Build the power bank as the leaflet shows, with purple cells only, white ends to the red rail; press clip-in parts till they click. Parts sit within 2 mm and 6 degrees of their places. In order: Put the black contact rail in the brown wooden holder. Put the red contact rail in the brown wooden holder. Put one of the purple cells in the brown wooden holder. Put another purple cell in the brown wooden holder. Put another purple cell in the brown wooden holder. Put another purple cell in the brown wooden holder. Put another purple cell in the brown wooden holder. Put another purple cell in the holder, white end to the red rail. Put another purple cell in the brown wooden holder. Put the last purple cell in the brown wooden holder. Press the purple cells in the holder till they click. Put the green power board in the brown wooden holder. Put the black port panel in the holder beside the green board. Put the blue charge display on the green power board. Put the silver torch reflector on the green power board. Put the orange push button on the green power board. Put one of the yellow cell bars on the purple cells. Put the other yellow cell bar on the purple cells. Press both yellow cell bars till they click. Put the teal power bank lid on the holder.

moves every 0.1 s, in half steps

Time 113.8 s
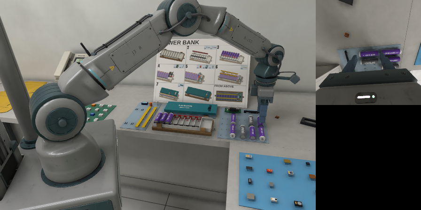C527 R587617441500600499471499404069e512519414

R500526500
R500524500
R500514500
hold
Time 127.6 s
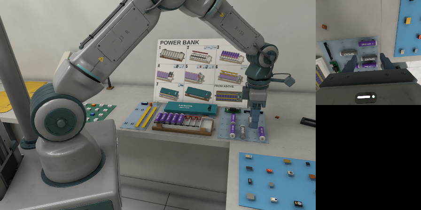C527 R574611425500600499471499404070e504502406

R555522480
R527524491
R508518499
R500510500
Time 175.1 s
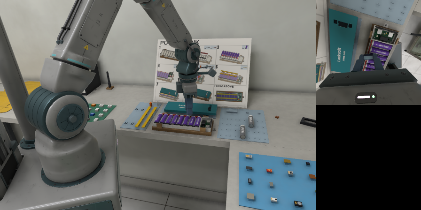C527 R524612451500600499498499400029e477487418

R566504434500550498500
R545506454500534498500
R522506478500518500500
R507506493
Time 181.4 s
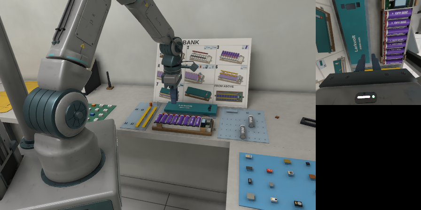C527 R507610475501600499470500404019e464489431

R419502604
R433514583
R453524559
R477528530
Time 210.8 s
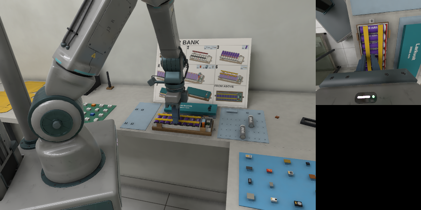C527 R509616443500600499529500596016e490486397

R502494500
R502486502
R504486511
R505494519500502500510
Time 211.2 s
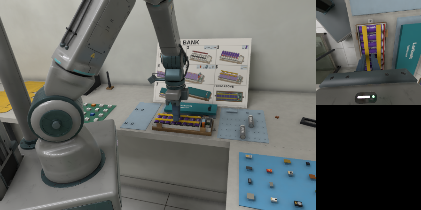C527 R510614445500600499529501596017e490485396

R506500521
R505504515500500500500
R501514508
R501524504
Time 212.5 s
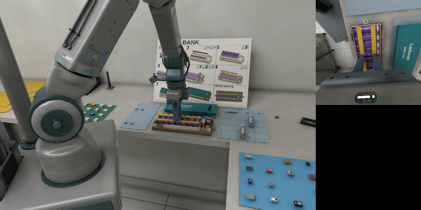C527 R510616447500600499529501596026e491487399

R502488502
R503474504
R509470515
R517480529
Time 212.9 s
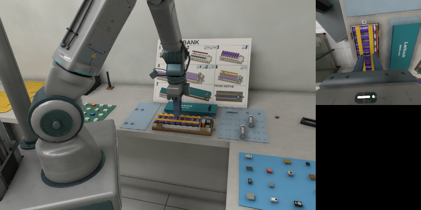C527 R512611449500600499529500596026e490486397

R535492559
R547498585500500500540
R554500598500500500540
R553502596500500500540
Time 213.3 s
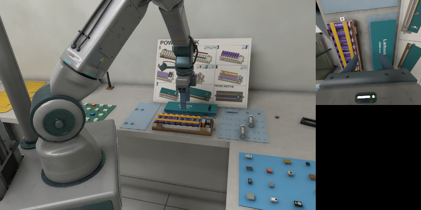C527 R521611467500600499529501596074e496493404

R543510574500500500521
R531518549
R514518524
R505514507
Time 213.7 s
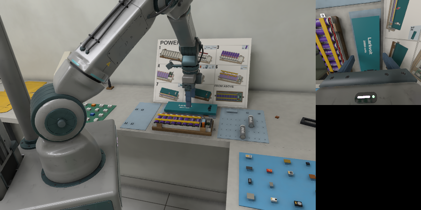C527 R527614476500600499529501596085e501502412

hold
R500502500
hold
hold
R500506500
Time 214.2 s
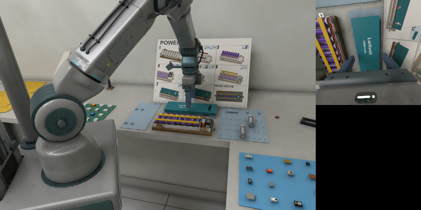C527 R527614476500600499529501596085e501502412

R500514500
R498524500
R500530500502500500500
R500528498
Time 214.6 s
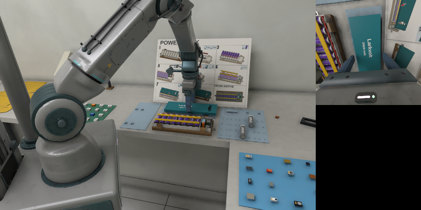C527 R527620476500600500529500596085e502504414

R500520498
hold
R500502500
hold
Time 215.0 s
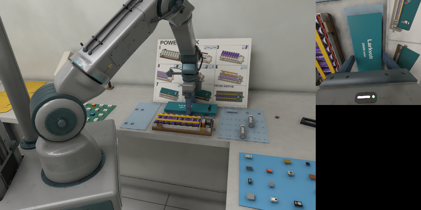C527 R527621476500600500529500596085e502505414

R500500500500500500482
hold
hold
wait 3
R500484500
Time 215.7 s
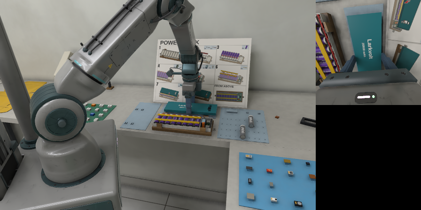C527 R527621476500600500529500596076e502505414

R500468498
R496456490
R492458477498500500500
R481472449
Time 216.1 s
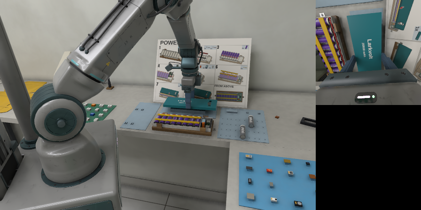C527 R526614474501600500529500596076e500500411

R467490418496500501500
R461498395496500501500
R459500392494500503500
R466504411e474464466
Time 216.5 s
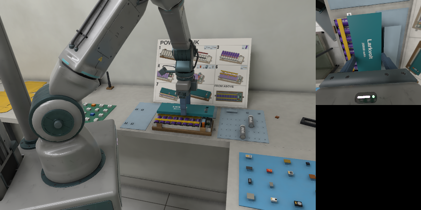C527 R518613455500600497529503596076e495491401

R475506439496500503500e480478481
R487506470e493492493
R496506489498500500500e502500498
hold
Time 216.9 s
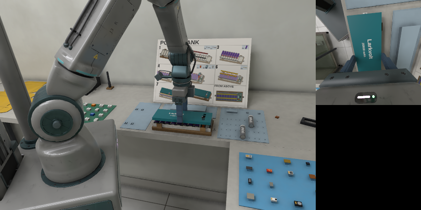C527 R515614446499600495529505596076e493488398

hold
R500500500
hold
hold
R500504500
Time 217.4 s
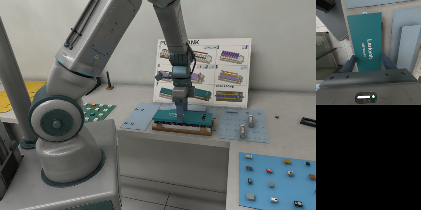C527 R515614446499600495529505595076e493488398

R500508500
R500510500
R500508500
R500504498
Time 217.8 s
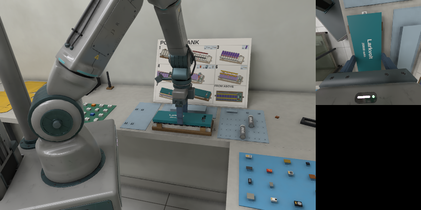C527 R515616446499600496529504595076e493489399

R499504496500500500500
R499506496502500500500
R499506496506500499500
hold
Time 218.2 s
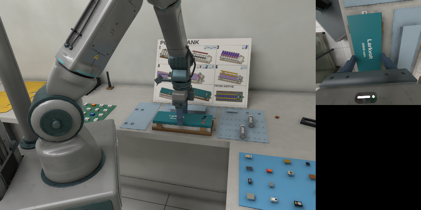C527 R515617446500600500529500596076e493488397

hold
hold
hold
R500508498
R500516498
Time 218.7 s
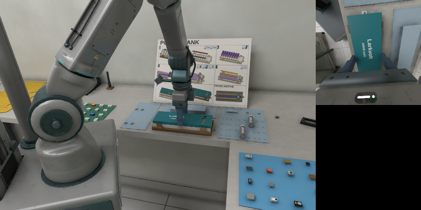C527 R515617446500600500529500596076e493488397

R500520500
R500524500
hold
hold
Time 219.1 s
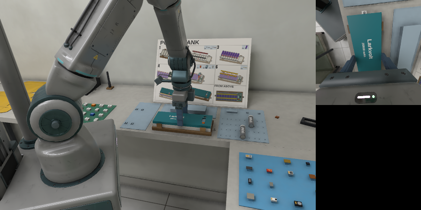C527 R515617446500600500529500596076e494489398

R500514498
R500508498
R500506498
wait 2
R500500498
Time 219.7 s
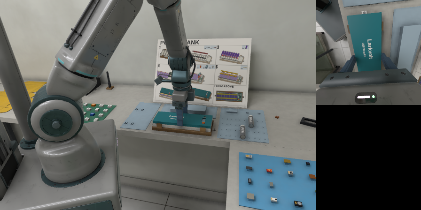C527 R515617446500600500529500596076e494488398

R500496500500500500500
hold
hold
hold
R500496500500500500510
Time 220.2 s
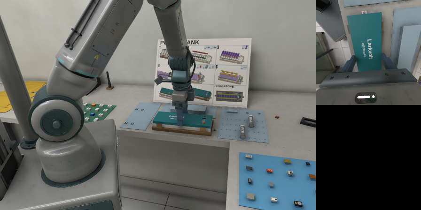C527 R515617446500600500529500596077e493488397

hold
hold
hold
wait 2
R500482498
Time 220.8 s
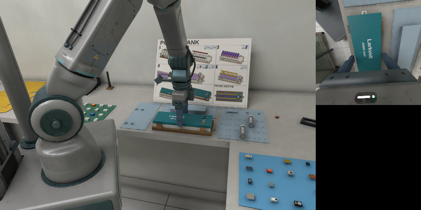C527 R515616446500600500529500596086e493488397

R500464498
R498450490
R495446483
R490434465
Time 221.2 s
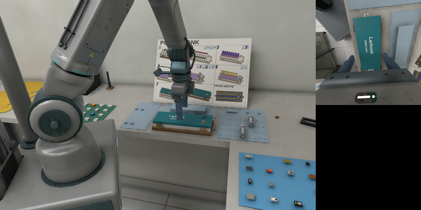C527 R515607444500600500530500596086e488483392

R483424448500500500524
R481420440
R482426442
R486444456
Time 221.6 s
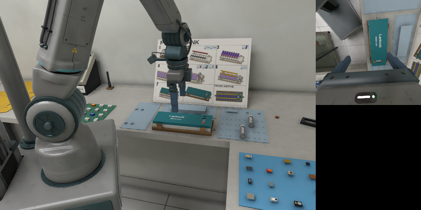C527 R511591433501600500530499595110e472473381

R491464473
R496482489
R499494496
hold
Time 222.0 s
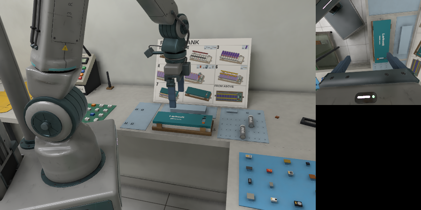C527 R510586429501600500530500596110e466470379

hold
hold
hold
hold
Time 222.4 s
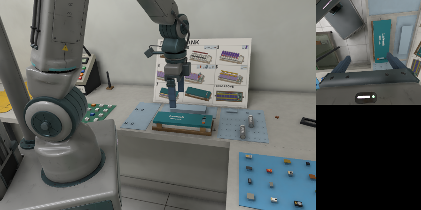C527 R510586429500600500530500595110e466470379

hold
hold
hold
hold
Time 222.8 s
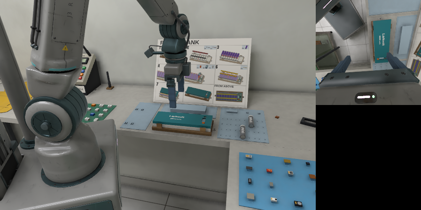C527 R510586429500600500530500595110e466471379

done
